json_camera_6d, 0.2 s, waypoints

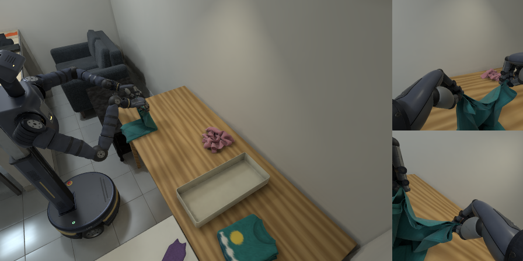R -337 -142 1419, 33 52 79, 78 -63 8, 0, tips 15 39 125, 22 52 126, 2 47 125, -12 47 122, -27 49 110. L -421 -238 1520, 60 77 22, -77 63 -7, 0, tips 13 -43 123, 22 -50 126, 3 -49 127, -12 -47 122, -28 -85 110. Base. Camera 1896, 0 -72 -69
{"right": {"position": [-0.337, -0.142, 1.419], "rotation": [-0.535, -0.585, 0.610, 0.776, -0.626, 0.080], "gripper": 0.000, "thumb": [0.015, 0.039, 0.125], "index": [0.022, 0.052, 0.126], "middle": [0.002, 0.047, 0.125], "ring": [-0.012, 0.047, 0.122], "little": [-0.027, 0.049, 0.110]}, "left": {"position": [-0.421, -0.238, 1.520], "rotation": [0.194, 0.123, -0.973, -0.775, 0.628, -0.075], "gripper": 0.000, "thumb": [0.013, -0.043, 0.123], "index": [0.022, -0.050, 0.126], "middle": [0.003, -0.049, 0.127], "ring": [-0.012, -0.047, 0.122], "little": [-0.028, -0.085, 0.110]}, "base": [0.000, 0.000, 0.000]}

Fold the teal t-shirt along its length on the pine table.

{"right": {"position": [-0.349, -0.128, 1.422], "rotation": [-0.535, -0.586, 0.609, 0.754, -0.657, 0.030], "gripper": 0.000, "thumb": [0.021, 0.078, 0.103], "index": [0.018, 0.027, 0.113], "middle": [0.006, 0.036, 0.119], "ring": [-0.012, 0.047, 0.122], "little": [-0.027, 0.048, 0.110]}, "left": {"position": [-0.432, -0.224, 1.522], "rotation": [0.163, 0.142, -0.976, -0.752, 0.658, -0.030], "gripper": 0.000, "thumb": [0.020, -0.078, 0.103], "index": [0.018, -0.026, 0.114], "middle": [0.005, -0.036, 0.119], "ring": [-0.012, -0.048, 0.122], "little": [-0.028, -0.086, 0.110]}, "base": [0.000, 0.000, 0.000]}
